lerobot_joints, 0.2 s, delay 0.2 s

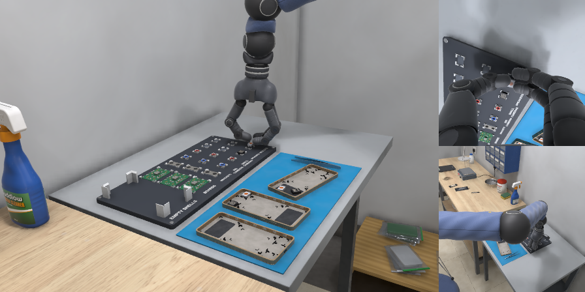R joints 106 36 -123 90 -62 11 -64, 870 -273 25, 6 4 -100, -89 -46 -7, 2, tips 0 -13 159, 15 9 159, -15 14 160. Torso joints 689. Base. Camera 231 508 407, 65 -67 -36, -73 -69 -4
{"j1.pos": 105.7, "j2.pos": 35.7, "j3.pos": -123.1, "j4.pos": 89.6, "j5.pos": -62.2, "j6.pos": 10.9, "j7.pos": -63.7, "grip.pos": 2, "thumb_x.pos": 0.0, "thumb_y.pos": -13.5, "thumb_z.pos": 158.5, "index_x.pos": 15.2, "index_y.pos": 9.1, "index_z.pos": 158.9, "middle_x.pos": -15.2, "middle_y.pos": 13.7, "middle_z.pos": 160.2, "t1.pos": 689.4, "forward.pos": 0.0, "left.pos": 0.0, "turn_left.pos": 0.0}

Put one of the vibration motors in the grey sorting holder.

{"j1.pos": 105.1, "j2.pos": 35.4, "j3.pos": -122.8, "j4.pos": 88.9, "j5.pos": -62.3, "j6.pos": 10.7, "j7.pos": -61.8, "grip.pos": 0, "thumb_x.pos": 0.0, "thumb_y.pos": -11.5, "thumb_z.pos": 157.5, "index_x.pos": 15.2, "index_y.pos": 9.8, "index_z.pos": 158.9, "middle_x.pos": -15.2, "middle_y.pos": 10.5, "middle_z.pos": 158.6, "t1.pos": 689.4, "forward.pos": 0.0, "left.pos": 0.0, "turn_left.pos": 0.0}
